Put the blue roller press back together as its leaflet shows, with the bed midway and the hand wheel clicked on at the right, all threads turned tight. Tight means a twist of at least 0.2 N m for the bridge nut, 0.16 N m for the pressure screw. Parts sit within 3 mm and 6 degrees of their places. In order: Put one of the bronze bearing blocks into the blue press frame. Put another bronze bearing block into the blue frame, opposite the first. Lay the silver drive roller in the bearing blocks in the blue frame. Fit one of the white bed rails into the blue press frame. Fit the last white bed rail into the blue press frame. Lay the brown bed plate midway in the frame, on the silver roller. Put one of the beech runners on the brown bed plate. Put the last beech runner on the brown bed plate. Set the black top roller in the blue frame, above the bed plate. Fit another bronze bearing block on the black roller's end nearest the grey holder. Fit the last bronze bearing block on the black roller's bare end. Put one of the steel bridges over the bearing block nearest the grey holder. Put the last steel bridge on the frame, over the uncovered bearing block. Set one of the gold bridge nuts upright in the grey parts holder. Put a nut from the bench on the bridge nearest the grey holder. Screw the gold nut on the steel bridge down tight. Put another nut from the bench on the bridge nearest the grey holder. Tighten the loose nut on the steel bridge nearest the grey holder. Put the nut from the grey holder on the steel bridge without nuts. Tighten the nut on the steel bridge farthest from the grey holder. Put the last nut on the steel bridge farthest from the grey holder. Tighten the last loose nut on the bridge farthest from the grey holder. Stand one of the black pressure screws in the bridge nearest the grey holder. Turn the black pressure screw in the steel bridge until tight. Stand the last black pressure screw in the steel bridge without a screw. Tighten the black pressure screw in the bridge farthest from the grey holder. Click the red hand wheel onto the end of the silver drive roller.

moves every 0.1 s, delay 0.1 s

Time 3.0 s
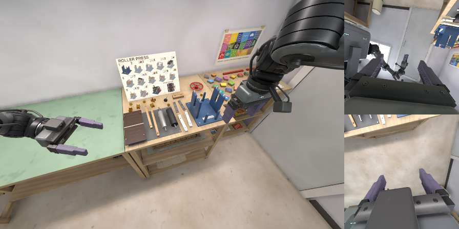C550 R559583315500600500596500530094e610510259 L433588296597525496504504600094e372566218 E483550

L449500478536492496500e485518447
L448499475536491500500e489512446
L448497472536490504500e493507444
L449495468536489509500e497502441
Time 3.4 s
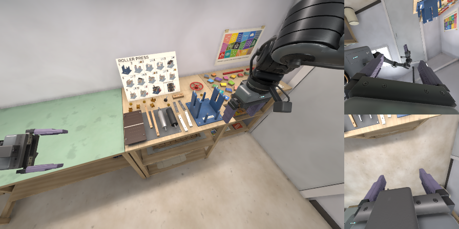C550 R559583315500600500596500530094e610510259 L410588287597514518491451587094e365575195 E483550

L451492465534489514500e501494441
L453491464528490517500e505484446
L452491463520489518500e508477449
L446494461506486516500e512470455
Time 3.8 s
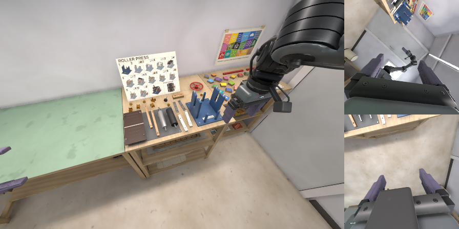C550 R559583315500600500596500530094e610510259 L388585272589517541494414550094e365572169 E483550

L434502458485478506500e513466461
L423511453467468494500e516464466
L430512455462465483500e513473477
L443517460463465476500e509483486
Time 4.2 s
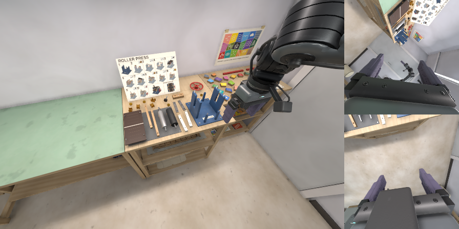C550 R559583315500600500596500530094e610510259 L360586253570535562484422561094e371558151 E483550

L449517459466465474500e509485490
L453514457469465474500e507488492
L457513456472465473500e506490494
L461510455475465473500e507489492
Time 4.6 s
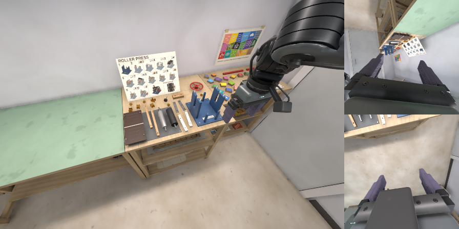C550 R559583315500600500596500530094e610510259 L336592235549549572428475565094e375552146 E483550

L464508452477464474500e507490494
L466505450479464475500e507489494
L470502449481464476500e507488495
L474500449483464476500e507489496
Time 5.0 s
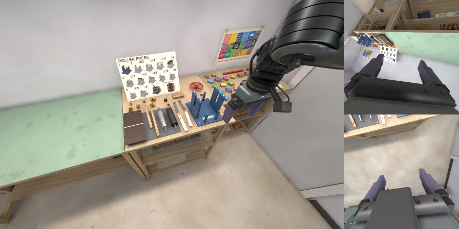C550 R559583315500600500596500530094e610510259 L319595213529560575405526517094e378547143 E483550

L476498449485464477500e507489496
L479495449487465479500e507489496
L483493449489466481500e507489496
L486493450490466482500e506490497
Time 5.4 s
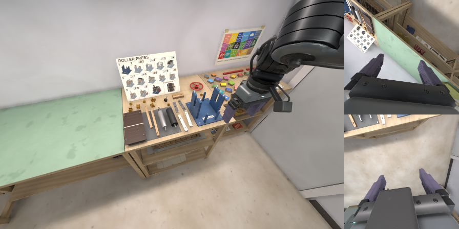C550 R559583315500600500596500530094e610510259 L309594190511570571427554458094e381542141 E483550

L488492451490466483500e506489498
L491490452490467485500e507488499
L495490452490469486500e507487500
L498490452489470487500e507485502
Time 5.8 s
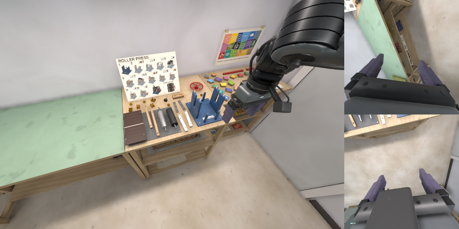C550 R559584315500600500596500530094e610510259 L303590168496579561474558423094e384537140 E483550

L501490452487472489500e507483505
L505492458484478492500e506483508
L507495468483486495500e505483509
L507498476484494496500e503485511
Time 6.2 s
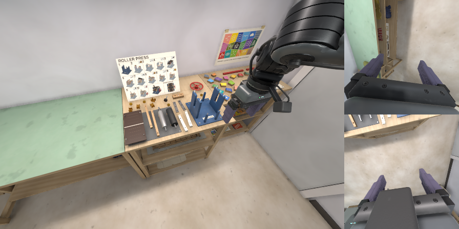C550 R559583315500600500596500530094e610510259 L304586148488591541518542411094e387530142 E483550

L507501482486499497500e501488512
L507501487487501497500e501490511
L507502489488502497500e501491511
L506501491489503497500
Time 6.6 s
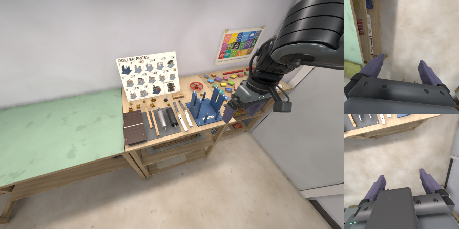C550 R559583315500600500596500530094e609510259 L307586139491598519524521405094e388524146 E483550

L505501492491504498500
L505501494493504498500
L504501495494503498500
L503501496495502499500
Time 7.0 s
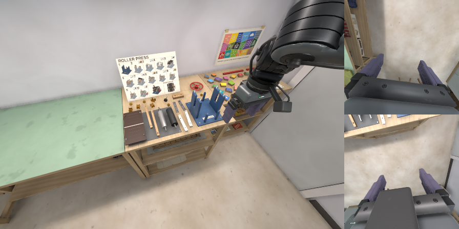C550 R559583315500600500596500530094e609510259 L309586135495600506520506402094e388521150 E483550

L502501497496501499500
hold
L501500500
hold
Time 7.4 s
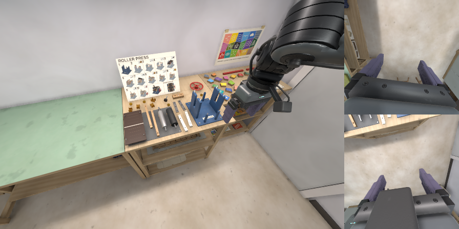C550 R559583315500600500596500530094e609510259 L310587134497600500518500402094e388521152 E483550

hold
hold
B500500498
B501500493
B503499486
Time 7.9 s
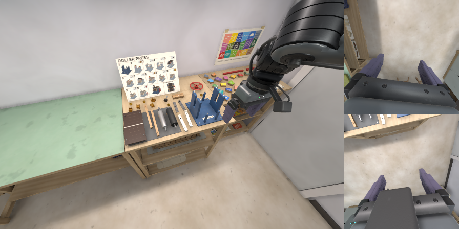C550 R559583315500600500596500530094e609510259 L310586134497600500518500402094e388521152 E483550

B505498478
B506498471
B507498465
B508498459
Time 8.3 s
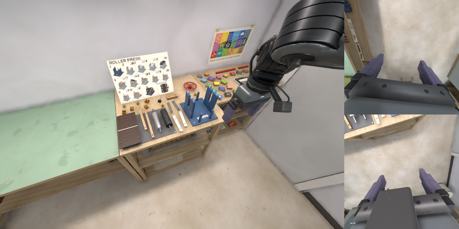C550 R559583315500600500596500530094e609510259 L310587134497600500518500402094e388521152 E483550

B509497452
B511496446
B512496441
B512496437
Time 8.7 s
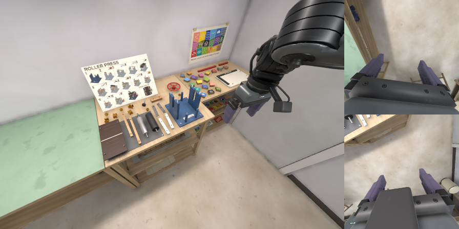C550 R559583315500600500596500530094e610510259 L310586134497600500518500402094e388521152 E483550

B513495433
B514495429
B515495425
B515495422
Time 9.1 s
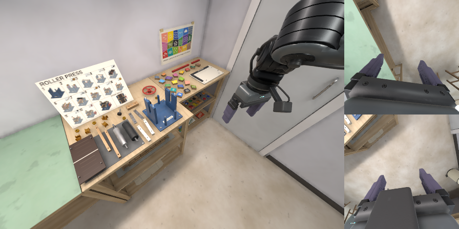C550 R559583315500600500596500530094e610510259 L310587134497600500518500402094e388521152 E483550

B516494420
B516494419
B516494418
B516494418
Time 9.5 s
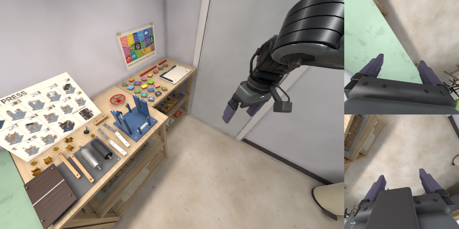C550 R559583315500600500596500530094e610510259 L310587134497600500518500402094e388521152 E483550

B516494419
B515495420
B515495421
B515495423
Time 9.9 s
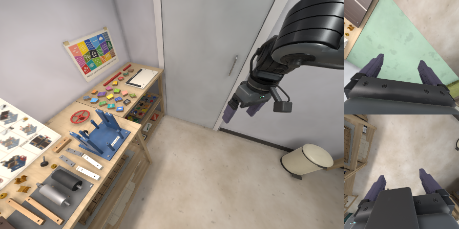C550 R559583315500600500596500530094e610510259 L310587134497600500518500402094e388521152 E483550

B514494426
B513493430
B512493434
B512495438
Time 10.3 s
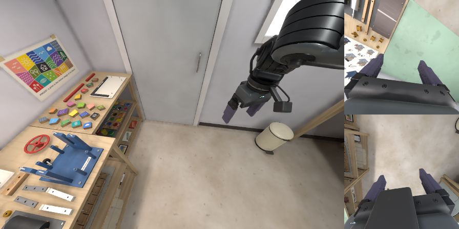C550 R559583315500600500596500530094e610510259 L310586134497600500518500402094e388521152 E483550

B511496443
B510497449
B509497455
B508497461
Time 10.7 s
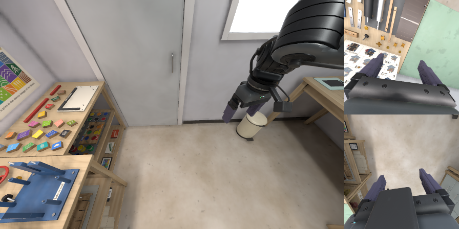C550 R559583315500600500596500530094e610510259 L310587134497600500518500402094e388521152 E483550

B506498467
B505499473
B504499481
B503499488
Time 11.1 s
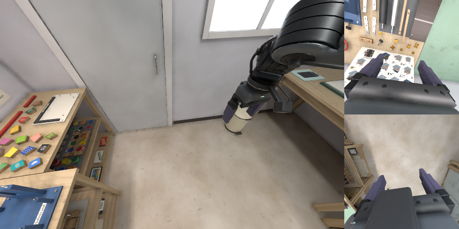C550 R559583315500600500596500530094e610510259 L310586134497600500518500402094e388521152 E483550

hold
hold
hold
hold
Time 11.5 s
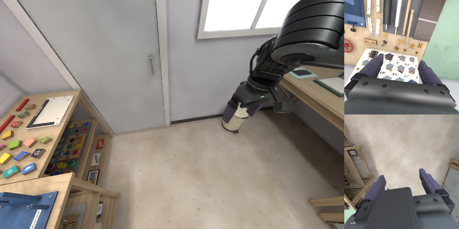C550 R559583315500600500596500530094e610510259 L310586134497600500518500402094e388521152 E483550

hold
R500501500 L500501500
R500506500e500506500 L500506500e500506500
R500513500e500513500 L500513500e500513501
R500519500e500519500 L500520500e500519500
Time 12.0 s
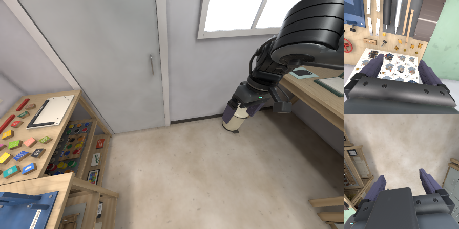C550 R559584316500600500596500530094e610510259 L310587134497600500518500402094e388521151 E483550

R500524500e501522501 L500524500e500522497
R500525500e502523501 L500525500e500522496
R500522500e501521500 L500522500e500520499
R500519500e500520499 L500519500e500520500
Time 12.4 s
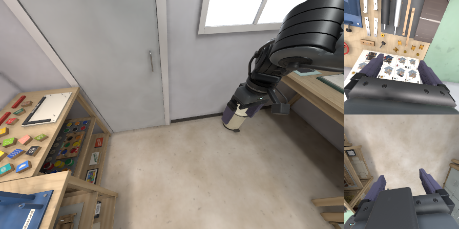C550 R559585315500600500596500530094e610511260 L310588134497600500518500402094e388521151 E483550

R500520500e500520500 L500520500e500520500
R500520500e500520500 L500521500e500520500
R500519500e500520500 L500519500e500520501
R500519500e500520499 L500518500e500520501
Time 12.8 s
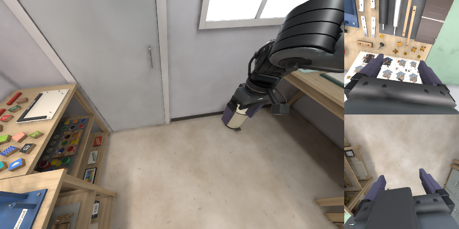C550 R559585315500600500596500530094e610511260 L310589134497600500518500402094e388521150 E483550

R500520500e500520500 L500520500e500520500
R500520500e500520500 L500520500e500520500
R500516500e499518499 L500517500e500519502
R500511500e498514498 L500511500e500515504
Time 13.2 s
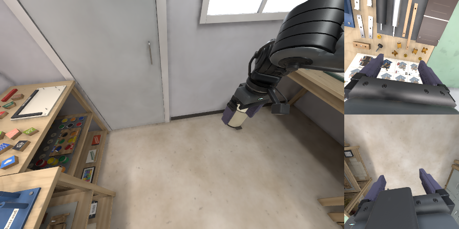C550 R559585315500600500596500530094e610511260 L310588134497600500518500402094e388521151 E483550

Le500507503
L500500500
hold
hold
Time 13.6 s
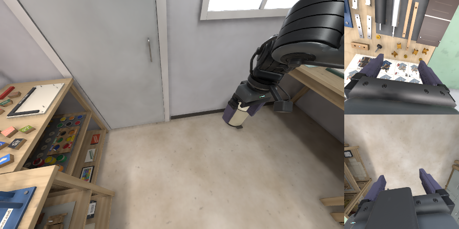C550 R559583315500600500596500530094e609510259 L310586134497600500518500402094e388520152 E483550

hold
E502500
E515498
E537495
E566491
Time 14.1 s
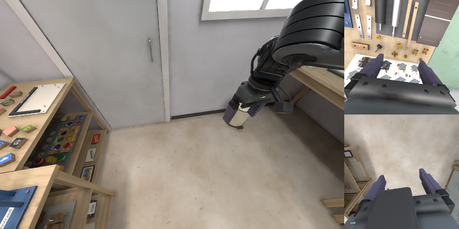C550 R561583314500600500596500528094e610510257 L309586137497600500516500401094e387521154 E484550

E595487
E621484
E641481
E655479
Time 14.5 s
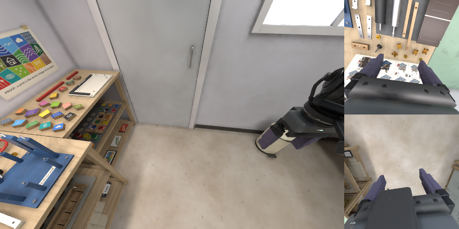C546 R591585279500600500599500484094e612511207 L288588227497600501473500404094e366522208 E509546

E662478
E662478
E655479
E640481
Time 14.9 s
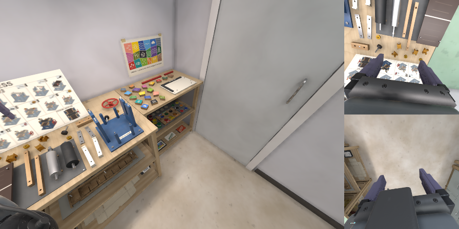C542 R604587215500600500571500430094e578513145 L326590349498600503422500438094e379524288 E545542

E619484
E592488
E561492
hold
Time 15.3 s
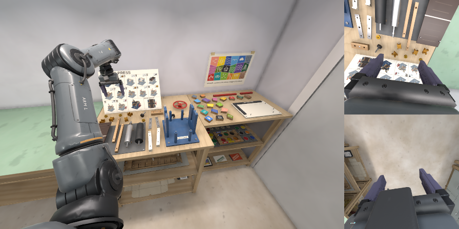C537 R579588158500600500520500402094e518515114 L425592424500600503400500492094e434526345 E579537

hold
hold
hold
hold
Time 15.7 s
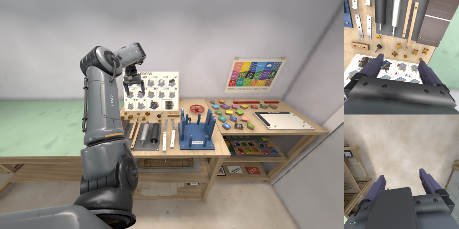C536 R574589152500600500512500401094e510515113 L439592429500600503400500500094e443526349 E583536

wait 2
L492508501500500500460
L483518503500501500460e490504500
L475527504499502500460
L469533504499503500500
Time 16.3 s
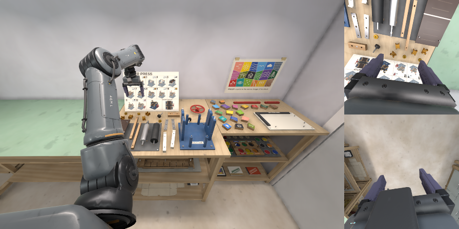C536 R574589152500600500512500401094e510515113 L436596430500600503400500500094e441527350 E583536

L466537505500503500500
L464538505500503501462
L464538506500504501500
L464538506500504501500
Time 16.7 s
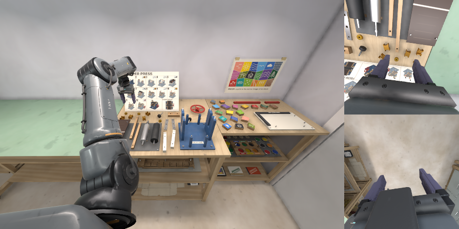C536 R574589152500600500512500401094e510515112 L421611432501600502400501505055e434536353 E583536

L464538506499504501500
L465538505499504500500
L469538505500503500500
L474536504500502501500
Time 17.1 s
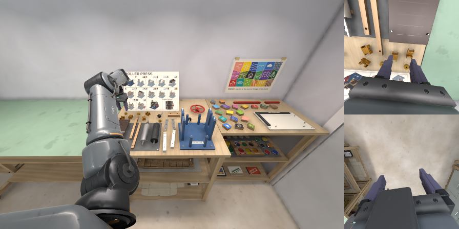C536 R574589152500600500512500401094e510515112 L406628434501600500401501511046e431550358 E583536

L485529503
L494521502
L498511501
hold
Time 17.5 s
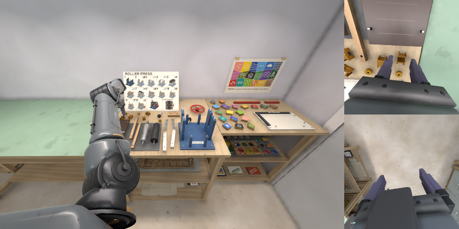C536 R574589152500600500512500401094e510515112 L398641435500600500401500513046e429561361 E583536

hold
hold
hold
L500505500
L500511500
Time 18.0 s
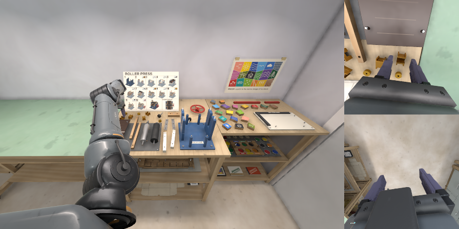C536 R574589152500600500512500401094e510515113 L398642436500600500401500513046e429561361 E583536

L501514500
L501513500
L500508500
hold
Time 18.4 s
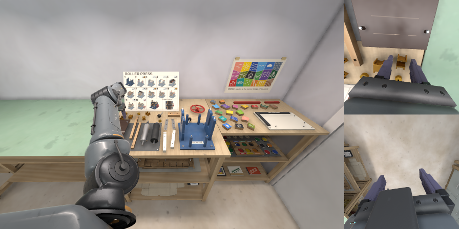C536 R574589152500600500512500401094e510515113 L399648436500600500401500513046e429564361 E583536

hold
L500499500500500500460
L500500500500500500460
L500500500500500500460
L500500500500500500461
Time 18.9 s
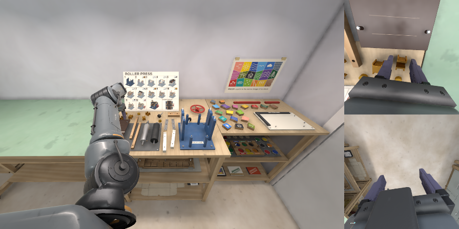C536 R574589152500600500512500401094e510515113 L398648435500600500401500513032e429564361 E583536

hold
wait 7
L499500500
hold
hold
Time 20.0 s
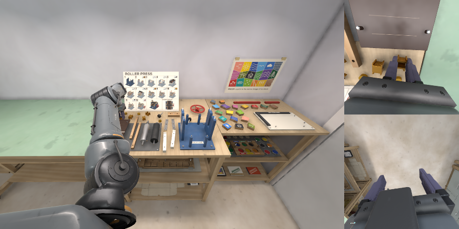C536 R574589152500600500512500401094e510515113 L398648435500600500401500513024e429564361 E583536

L500489500
L502477499500501500500
L510468496500506500500
L519465491500511499500e497460488
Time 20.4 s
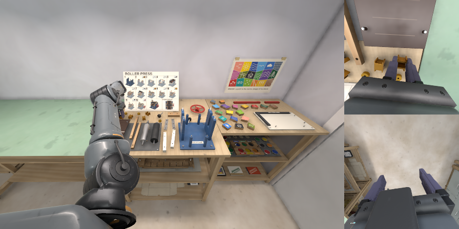C536 R574589152500600500512500401094e510515113 L399641435500600500401500515024e429557360 E583536

L523468490500514499500e497459485
L523474491500517500500
L522481491500519500500
L520484492499519499500
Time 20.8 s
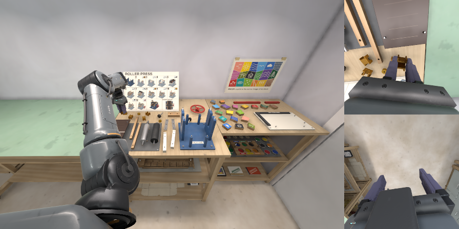C536 R574589152500600500512500401094e510515113 L409629431499600501407499537024e428541353 E583536

L520486492499519499500
L521486492500518500500
L522487492500518500500
L522489492500519500500
